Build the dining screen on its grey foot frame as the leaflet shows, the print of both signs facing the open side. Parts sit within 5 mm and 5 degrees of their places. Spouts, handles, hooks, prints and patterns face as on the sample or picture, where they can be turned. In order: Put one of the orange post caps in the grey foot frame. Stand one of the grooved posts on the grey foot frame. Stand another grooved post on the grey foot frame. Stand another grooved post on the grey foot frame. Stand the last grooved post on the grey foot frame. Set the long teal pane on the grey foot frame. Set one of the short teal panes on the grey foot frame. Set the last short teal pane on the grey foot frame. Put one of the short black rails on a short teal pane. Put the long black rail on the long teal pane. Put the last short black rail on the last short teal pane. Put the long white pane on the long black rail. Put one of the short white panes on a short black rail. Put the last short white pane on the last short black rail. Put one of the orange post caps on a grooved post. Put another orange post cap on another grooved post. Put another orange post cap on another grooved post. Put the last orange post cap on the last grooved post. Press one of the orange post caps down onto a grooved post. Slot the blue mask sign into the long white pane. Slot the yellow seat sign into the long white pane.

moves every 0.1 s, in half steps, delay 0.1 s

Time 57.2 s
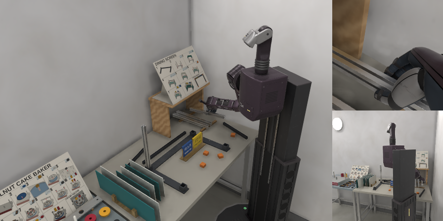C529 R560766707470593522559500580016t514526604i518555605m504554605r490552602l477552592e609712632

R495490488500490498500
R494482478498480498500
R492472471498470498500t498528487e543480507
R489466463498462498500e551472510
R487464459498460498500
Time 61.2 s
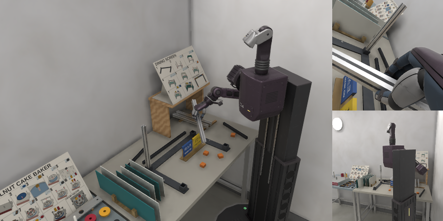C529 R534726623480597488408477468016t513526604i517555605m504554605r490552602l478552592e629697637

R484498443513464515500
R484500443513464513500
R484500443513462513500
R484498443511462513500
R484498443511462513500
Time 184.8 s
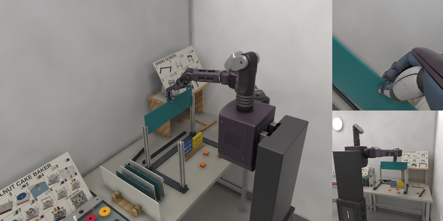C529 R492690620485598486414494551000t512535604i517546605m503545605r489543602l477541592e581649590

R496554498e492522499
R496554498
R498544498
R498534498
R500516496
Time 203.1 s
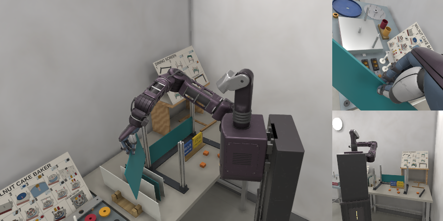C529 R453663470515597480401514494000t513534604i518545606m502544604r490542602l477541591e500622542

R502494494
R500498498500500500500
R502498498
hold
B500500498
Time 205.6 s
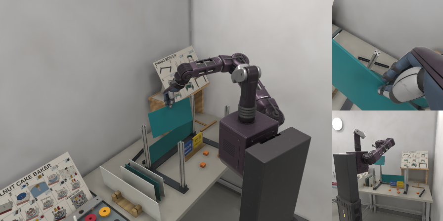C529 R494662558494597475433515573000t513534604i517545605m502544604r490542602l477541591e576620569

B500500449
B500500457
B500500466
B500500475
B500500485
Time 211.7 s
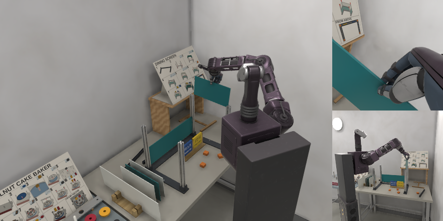C529 R556673639482596521555493583000t513534604i517545605m503544605r489542602l477540592e605624568

R492506503496500494500
R492504501496500496500
R494504498498500496500
R496502498
R498500498500500498500
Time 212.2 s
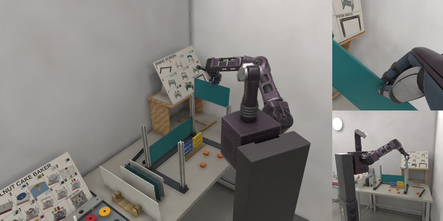C529 R555675640485597517554494584000t513534604i517545605m503544605r489542602l477540592e602626569

R498498498
hold
hold
hold
hold
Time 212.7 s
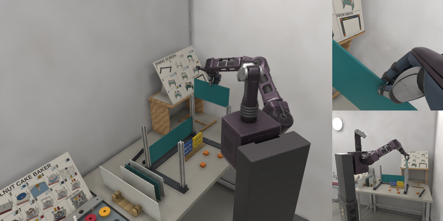C529 R555675640486598517554493584000t513534604i517545605m503544605r489542602l477540592e601626569

hold
R500496496
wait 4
R498498498
R496498498
R494500498498500498500
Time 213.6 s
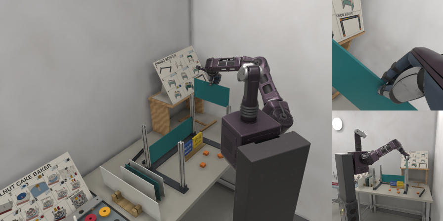C529 R555675640486598517554493584000t513534604i517545605m503544605r489542602l477540592e601626569

R494500498
R494500500
R494500500
R494502500498500498500
R494502500
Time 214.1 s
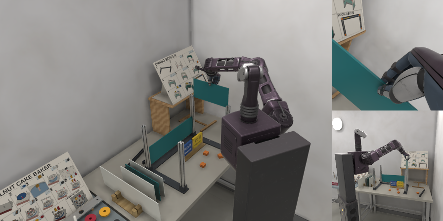C529 R554675641487598516554494584000t513534604i517545605m503544605r489542602l477540592e599627570

R494502500
R492504497
R492508495
R491510493t499527485i499480490l500498499
R491512491
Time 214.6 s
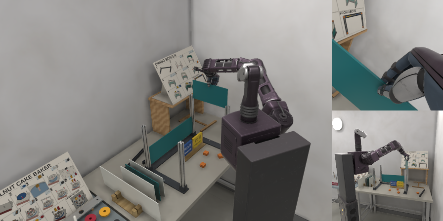C529 R553677641487598515554494584000t513534604i517545605m503544605r489542602l477540592e597628570

R491514493
R494516494
R500520500
R502524502e498508504
R506526506e496510504
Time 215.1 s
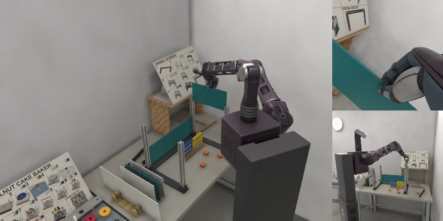C529 R551681641487598515554494584000t512534604i517545605m503544605r489542602l476540591e597630571

R504526504
R502534502
R500544498
R498552494
R497556492
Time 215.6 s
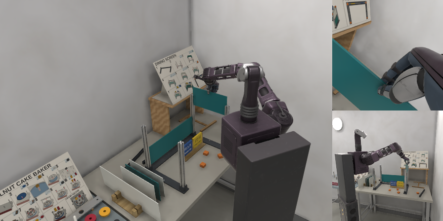C529 R552691642487598515554494584000t512534604i517545605m503544605r489542602l476540591e597634572

R497556492
R498556494
R498546494
R498534494e501528508
R498518494
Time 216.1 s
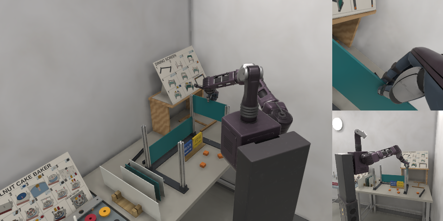C529 R552704641487598515554494584000t512534604i517545605m503544605r489542602l476540591e596641574

hold
hold
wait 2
R500510498
R500528498t499527486l502499499
R498550496498498498500
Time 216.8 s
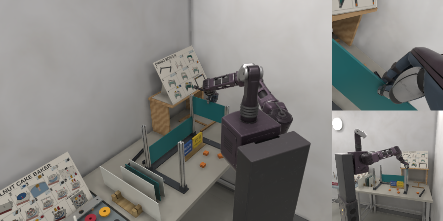C529 R552707641487598515554494584000t512534604i517545605m503544605r489542602l476540591e596643575

R498564496e497552508
R498572496
R500574498
R498574498
R498574496
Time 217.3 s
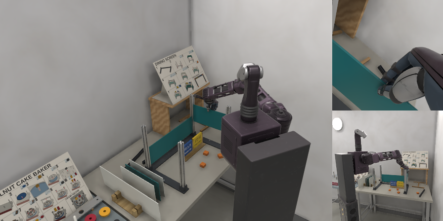C529 R552722641488598514554495584000t512534604i517545605m503544605r489542602l477540591e595654576

R498574494e492562497
R500568496e492558495
R502556498500500502500e492544495
R500538498
R498522496
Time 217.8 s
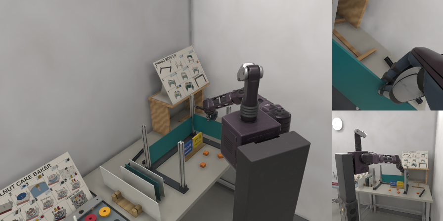C529 R552740641487598513554495584000t512534604i517545605m503544605r489542602l477540591e592668576

R498514496l500499500
R500510496
R500506496
R500502498
hold
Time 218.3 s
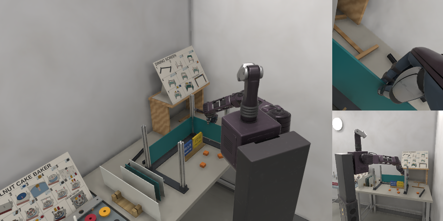C529 R552744641487598513554496584000t512534604i517545605m503544605r489542602l476540591e591671575

R498500498
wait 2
Rt499514494i500489495m500497498r500499500
Rt499500500i500499500m500499500r500499500l499500500
Rt500498500i500502500m500502500r500502500l500502500
Rt500497500i500504500m500505500r500503499l500503500
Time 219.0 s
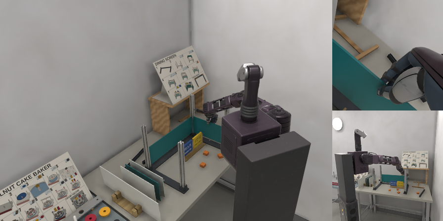C529 R552744641487598513554496584000t513532605i517546606m503544605r489542602l476540591e591671575

Rt500494499i500509500m500508500r500508500l499511501
Rt500494500i500507500r500507500l499511501
Rt500496500i500504500r500507501l500509500
Ri500500499l501506500
Ri500499500
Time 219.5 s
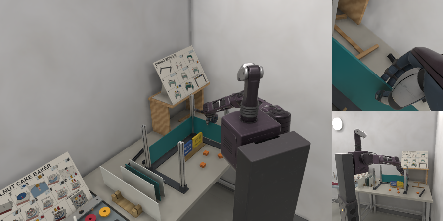C529 R552745641487598513554496584014t513526604i517554606m503552605r489551602l476552592e591671575

Rr500501500
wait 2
R500488496t500503499i500498499l500499500
R500474496t500508498i500495498m500498499
R500448498t500502500i500498500m501500500
R500428498t500504499i500497500m500499500
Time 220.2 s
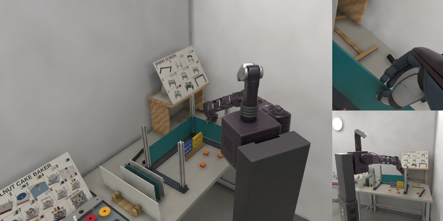C529 R552742641487598514554495584010t513529603i517551605m503552605r489553602l477554592e592670575

R498414498t501507498i500496499m500498500
R498416496t500497501i500502500m500500501
R498434496
R498456498e504468500
R498478498m500501500
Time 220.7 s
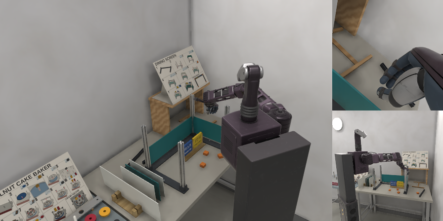C529 R552724641487598514554495584008t513530604i517550605m504551605r489553602l477554592e597659577

hold
Rt500499500
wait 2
B499502500
B496508500
B491516500
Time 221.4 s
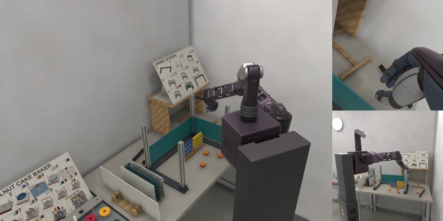C529 R552722641487598513554496584012t513527604i517552605m504552605r489553602l477554592e596656576

B485526500
B480534500
B476542500
B473547500
B470553500
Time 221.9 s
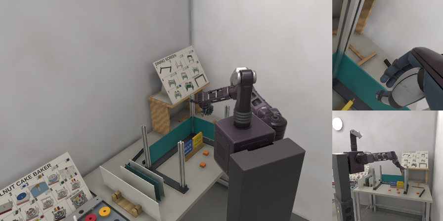C529 R541722629487598514554495584013t513527604i517552605m504552605r489553602l477554592e585656564

B468557501
R500498496 B466560501
B464562500
B465561500
B465561500
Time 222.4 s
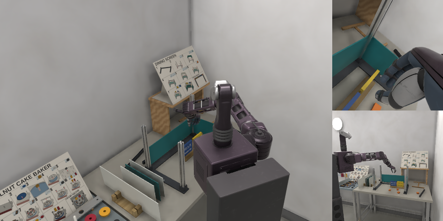C529 R518722603487598513553495584013t513527604i517552605m504552605r489553602l477554592e563656539

B467558500
B469554500
B473549500
B475544500
B479537500
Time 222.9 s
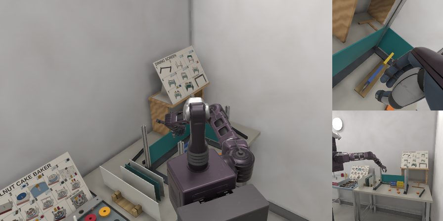C529 R495722577487598514553495584013t513527604i517552605m504552605r489553602l477554592e540656513

B484529501
B489520501
B493511500
hold
hold
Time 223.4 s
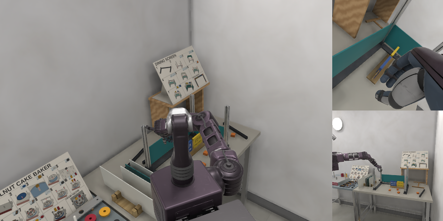C529 R484722565487598514553495584013t513527604i517552605m504552605r489553602l477554592e529656501

hold
hold
hold
hold
hold
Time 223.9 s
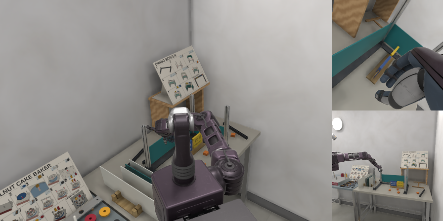C529 R485722566487598513553496584013t513527604i517552605m504552605r489553602l477554592e529656501

hold
R489502491
R476508478500502500500
R453518459500506500500
R436526445500508500500
